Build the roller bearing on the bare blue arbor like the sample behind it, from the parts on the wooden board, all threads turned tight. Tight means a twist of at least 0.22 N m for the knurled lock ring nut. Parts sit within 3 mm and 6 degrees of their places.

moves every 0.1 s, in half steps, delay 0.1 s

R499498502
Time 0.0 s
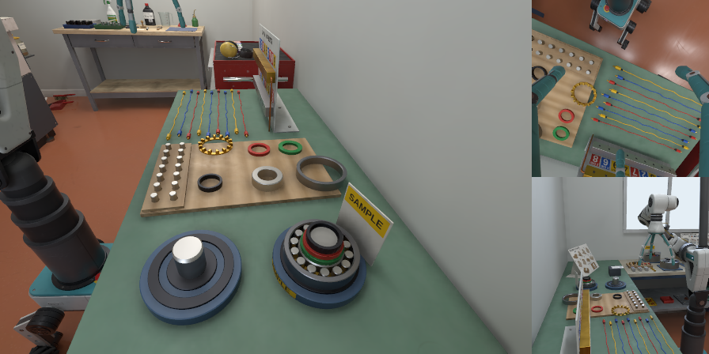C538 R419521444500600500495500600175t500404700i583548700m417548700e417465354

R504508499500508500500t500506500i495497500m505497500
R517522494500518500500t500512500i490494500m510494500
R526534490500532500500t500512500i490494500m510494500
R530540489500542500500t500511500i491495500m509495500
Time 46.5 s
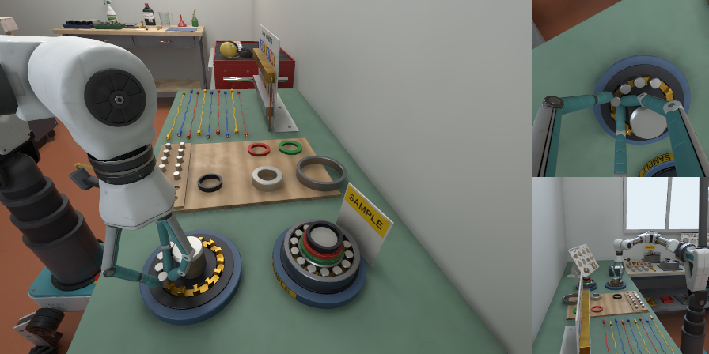C538 R463593304500600500572500569010t500480700i505504699m494504700e389510252

hold
hold
Rt500493500i504502500m496502500
Rt500494499i505503500m495503500
Ri506504500m494504500
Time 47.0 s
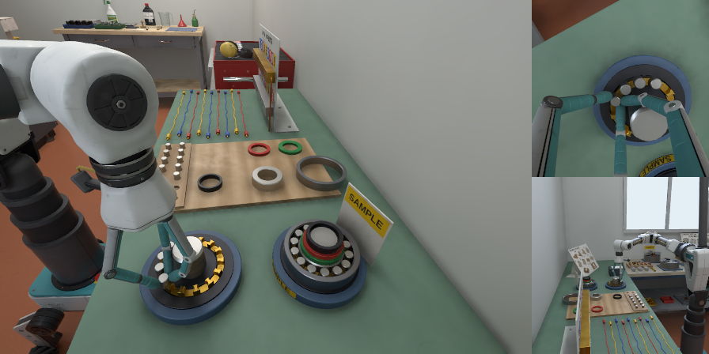C538 R464594304500600500572500569013t500477700i507504699m493504700e389510252

R497498503t500496500i502501500m498501500
Rt500498501m501499500
Rt500499501
Rt500501500i499499500
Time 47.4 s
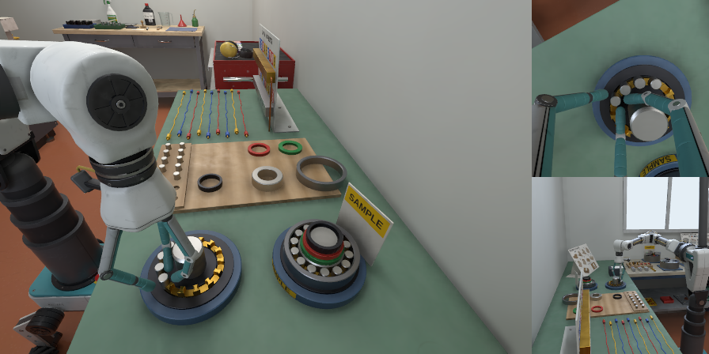C538 R463594304500600500572500569022t500472700i510506699m490506700e389510252

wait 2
R499466502
R498434507e494478501
R493414531500498500500e499466506
R484418560500494500500
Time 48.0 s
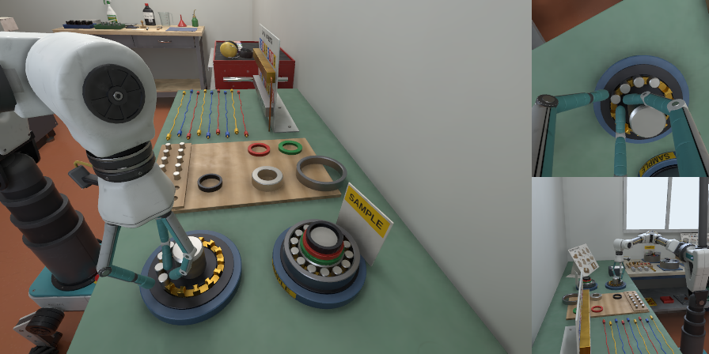C538 R463590304500600500572500569020t500474699i509506699m490506700e388509252

R476444594500492500500
R471468618500490500500
R468488633500490500500e551468541
R465496638500490502500e557464550
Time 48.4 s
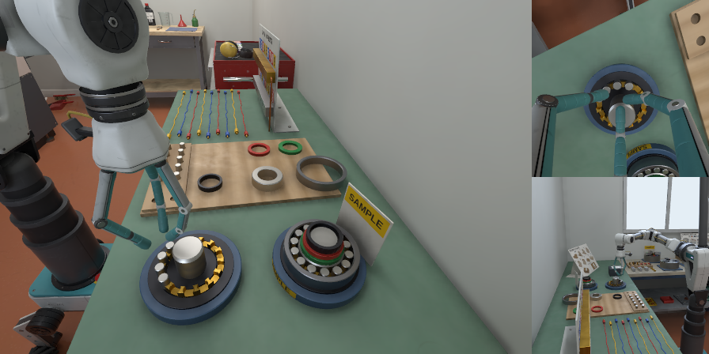C538 R461580317501600500570500572020t500474699i509506699m490506700e392503255

R465496638500488500500
R464498638500488502500
R465498638500488500500
R466500638502490500500e563470575
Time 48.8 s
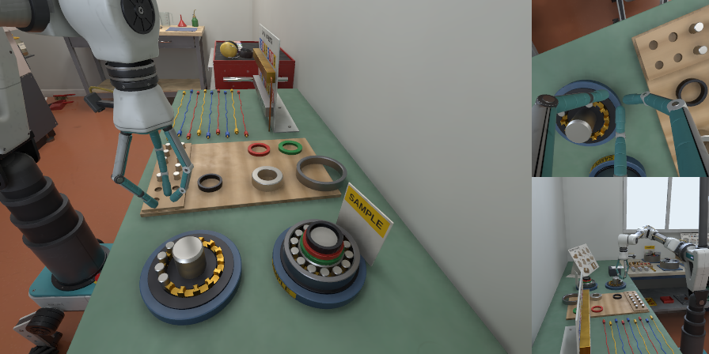C538 R455579339500600499565500576020t500474699i509506699m490506700e403497265

R466500638502490500500
R465506636502490501500
R466524630502488501500
R469544621502488500500e562504586
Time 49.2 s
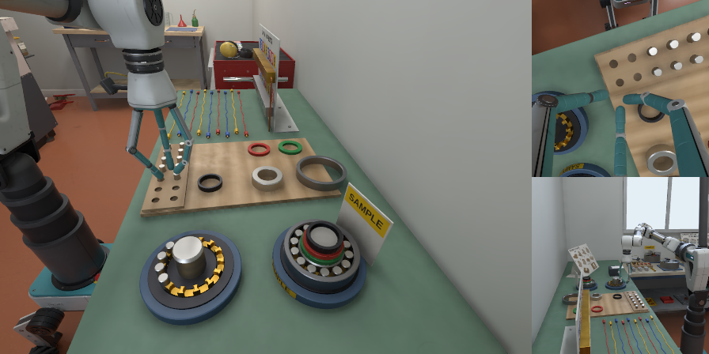C538 R450580361500600499560500580020t500474699i509506699m490506700e414491279

R475568592500490500500e553520567
R482578562e543532549
R489576531502496500500e529538526
R495560514
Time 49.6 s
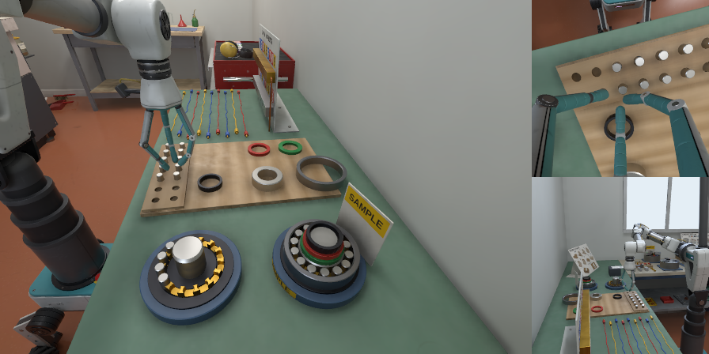C538 R446589377500600499556501583020t500474699i509506699m490506700e423493292

R497536505
hold
hold
hold
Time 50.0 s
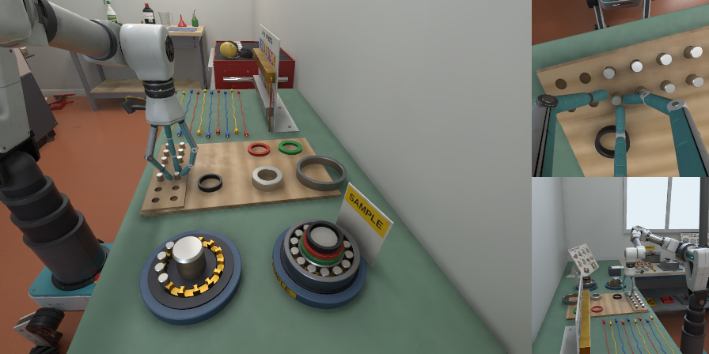C538 R446597379500600500555500584020t500474699i509506699m490506700e426497294

R498498500
hold
Rt500507500i496498500m504498500
hold
hold
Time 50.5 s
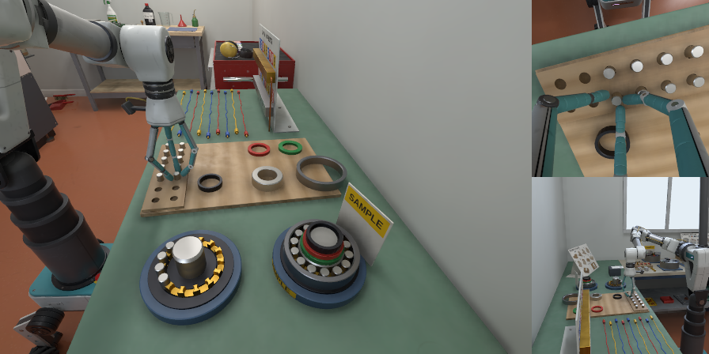C538 R446597379500600500555500584015t500477699i508505699m492505700e426497294

hold
Rt500502500i498497500m502498499
Rt500503500i497496500m503497499
Ri496495500m504496498
Rt500504499i495495499m505496498
Ri495495498
Rt500505498i495495497m506496498
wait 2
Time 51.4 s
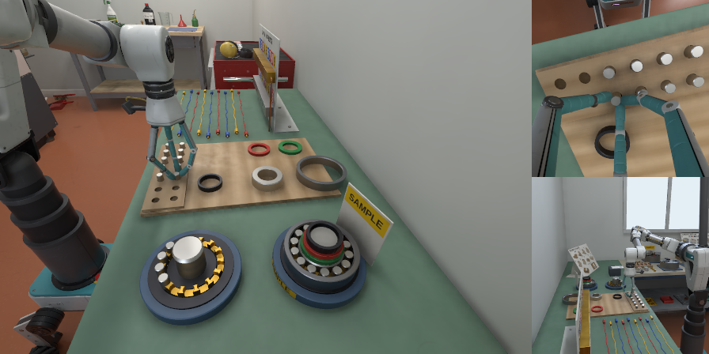C538 R446597379500600500555500584010t500479700i506503701m494503700e426497294

hold
R498478500
R498456500
R499424496500498500500
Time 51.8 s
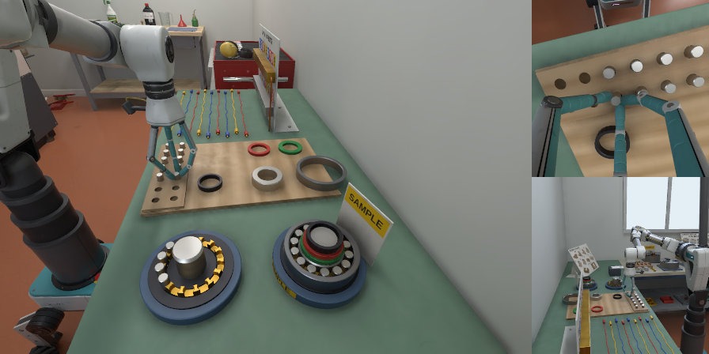C538 R446597379500600500555500584010t500479700i506503700m495503700e426497294

R501404487500496500500
R511400460498494500500e459460458
R518408432498492500500e448470438
R525436401498490500500e441494418
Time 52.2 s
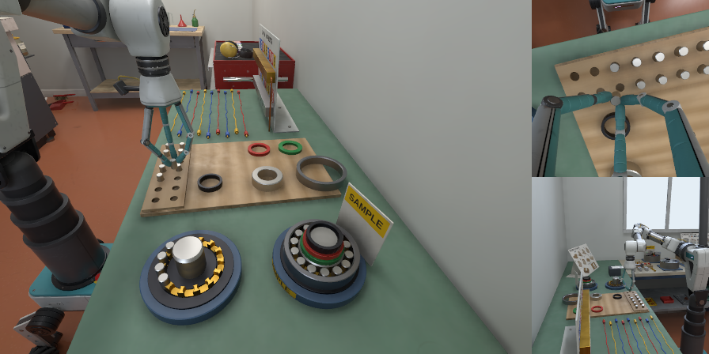C538 R446584377500600500554500584010t500479700i506503700m495503700e422491290

R531464381500490500500e439516408
R534486370500490500500e439530408
R536496368498490500500e437536410
R536498368498490500500e439540420
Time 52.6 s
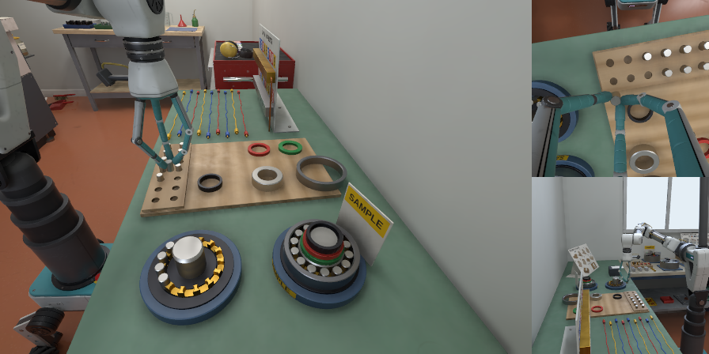C538 R451576359500600501549499587010t500479700i506503700m495503700e412492277

R536498370498490500500e442538430
R536498370498490500500e441534436
R536496368498490499500
R534496368498490499500
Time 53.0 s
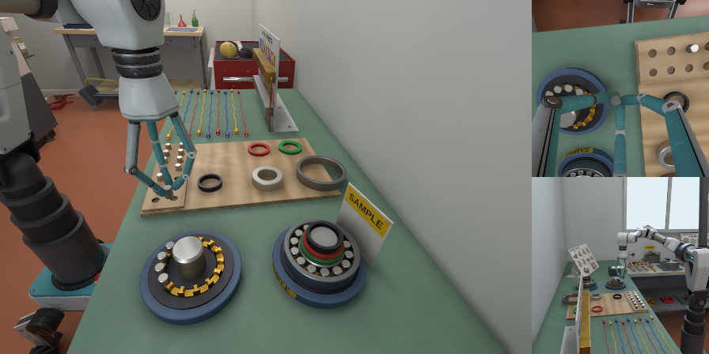C538 R458576337499600501544500590010t500479700i506503700m495503700e402497264

R534498368498490499500
R535508372498490500500e453532460
R532520379498492500500e463534468
R525546408498492500500e474534476
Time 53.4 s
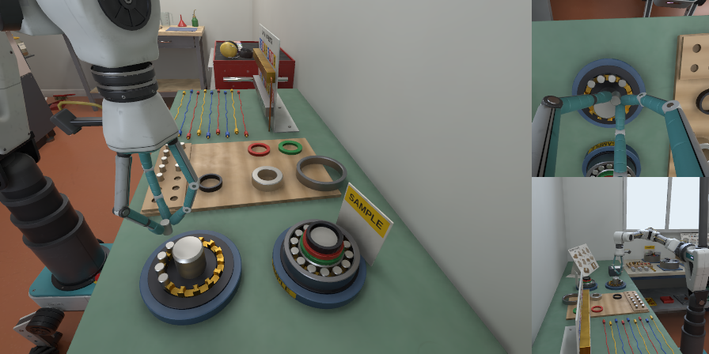C538 R464576315500600500539500592010t500479700i506503700m495503700e393503256

R516566439e486536483
R507570471e493530489
R502556489500498498500e497518495
R498532499e497510497
